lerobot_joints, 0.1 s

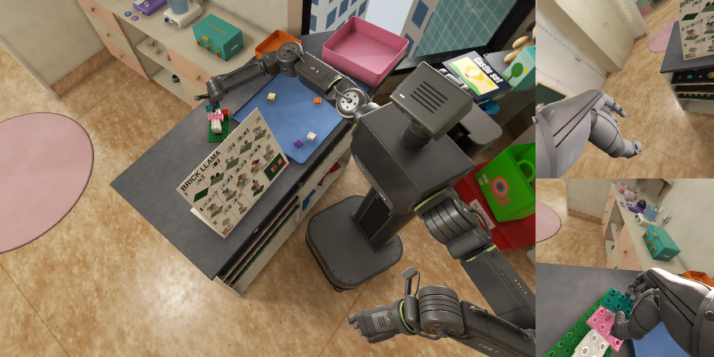R joints 56 83 -71 73 58 -70 107, 428 -678 114, 22 8 -97, -23 -96 -13, 17, tips 14 19 91, 15 58 91, 5 38 53, -8 36 48, -19 35 43. L joints 134 90 -102 134 94 -81 31, 381 299 361, 0 0 -100, -97 26 0, 30, tips 13 -10 104, 12 -69 105, 5 -37 63, -8 -34 55, -17 -32 50. Torso joints 719. Base. Camera 555 240 1157, -16 -42 -89, -89 45 -6
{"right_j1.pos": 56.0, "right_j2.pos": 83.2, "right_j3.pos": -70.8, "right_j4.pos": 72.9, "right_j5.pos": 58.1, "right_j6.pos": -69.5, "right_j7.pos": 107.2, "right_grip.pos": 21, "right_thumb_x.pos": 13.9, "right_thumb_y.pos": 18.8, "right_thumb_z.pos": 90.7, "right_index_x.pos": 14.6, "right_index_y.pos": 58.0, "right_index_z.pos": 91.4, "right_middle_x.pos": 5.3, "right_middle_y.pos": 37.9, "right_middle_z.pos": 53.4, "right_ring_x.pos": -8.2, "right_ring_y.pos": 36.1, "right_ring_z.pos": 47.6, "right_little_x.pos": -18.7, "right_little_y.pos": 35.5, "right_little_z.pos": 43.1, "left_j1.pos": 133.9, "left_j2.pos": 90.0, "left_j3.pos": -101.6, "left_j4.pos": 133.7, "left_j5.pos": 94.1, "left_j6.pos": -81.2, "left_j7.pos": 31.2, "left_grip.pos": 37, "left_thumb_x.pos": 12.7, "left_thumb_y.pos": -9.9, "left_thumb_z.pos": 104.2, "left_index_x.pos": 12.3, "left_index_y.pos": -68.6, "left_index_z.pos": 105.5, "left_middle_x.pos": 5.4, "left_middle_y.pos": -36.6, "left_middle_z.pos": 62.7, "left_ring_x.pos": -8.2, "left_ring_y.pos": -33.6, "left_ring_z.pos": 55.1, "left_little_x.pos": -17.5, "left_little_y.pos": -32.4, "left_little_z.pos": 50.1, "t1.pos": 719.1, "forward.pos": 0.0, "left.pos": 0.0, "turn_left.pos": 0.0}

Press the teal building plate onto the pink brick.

{"right_j1.pos": 57.2, "right_j2.pos": 79.2, "right_j3.pos": -72.4, "right_j4.pos": 73.8, "right_j5.pos": 56.3, "right_j6.pos": -77.4, "right_j7.pos": 118.6, "right_grip.pos": 2, "right_thumb_x.pos": 13.6, "right_thumb_y.pos": 22.0, "right_thumb_z.pos": 88.7, "right_index_x.pos": 15.5, "right_index_y.pos": 51.8, "right_index_z.pos": 88.9, "right_middle_x.pos": 5.3, "right_middle_y.pos": 37.7, "right_middle_z.pos": 54.1, "right_ring_x.pos": -8.2, "right_ring_y.pos": 36.2, "right_ring_z.pos": 47.5, "right_little_x.pos": -18.3, "right_little_y.pos": 34.7, "right_little_z.pos": 43.7, "left_j1.pos": 133.9, "left_j2.pos": 90.0, "left_j3.pos": -101.5, "left_j4.pos": 133.7, "left_j5.pos": 94.1, "left_j6.pos": -81.2, "left_j7.pos": 31.2, "left_grip.pos": 37, "left_thumb_x.pos": 12.1, "left_thumb_y.pos": -9.9, "left_thumb_z.pos": 104.9, "left_index_x.pos": 12.4, "left_index_y.pos": -68.7, "left_index_z.pos": 105.5, "left_middle_x.pos": 5.4, "left_middle_y.pos": -36.6, "left_middle_z.pos": 62.8, "left_ring_x.pos": -8.2, "left_ring_y.pos": -33.7, "left_ring_z.pos": 54.5, "left_little_x.pos": -17.2, "left_little_y.pos": -32.5, "left_little_z.pos": 50.2, "t1.pos": 719.1, "forward.pos": -0.1, "left.pos": -0.1, "turn_left.pos": 0.0}
